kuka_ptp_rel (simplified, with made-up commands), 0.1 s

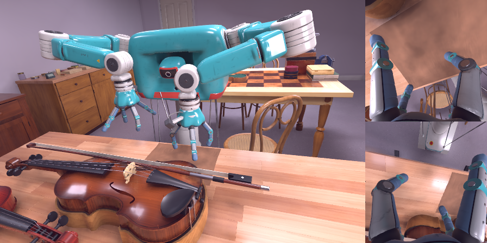R joints 93 39 -86 111 93 -76 33, 378 -76 96, 1 1 -100, 55 83 1, 89, tips 0 -53 124, 96 0 108, 0 49 123, -96 0 109. L joints 86 50 -90 111 -91 72 9, 405 157 52, 0 0 -100, 35 -94 0, 91, tips 0 54 123, 93 0 112, 0 -50 124, -96 0 109. Torso joints 499. Camera 954 338 390, -85 -32 -41, -32 94 -9

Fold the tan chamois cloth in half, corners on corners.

R: PTP_REL {A1 0.00, A2 -0.71, A3 -0.04, A4 -0.30, A5 -0.14, A6 0.01, A7 3.48}
R: GRIP(73.4)
R: SET_thumb({thumb_x 0.0, thumb_y 2.2, thumb_z 0.0})
R: SET_middle({middle_x 0.0, middle_y -2.9, middle_z 0.0})
L: PTP_REL {A1 -0.01, A2 0.56, A3 -0.09, A4 0.68, A5 -0.06, A6 -0.09, A7 -4.11}
L: GRIP(75.1)
L: SET_thumb({thumb_x 0.0, thumb_y -2.2, thumb_z 0.0})
L: SET_middle({middle_x 0.0, middle_y 3.2, middle_z 0.0})
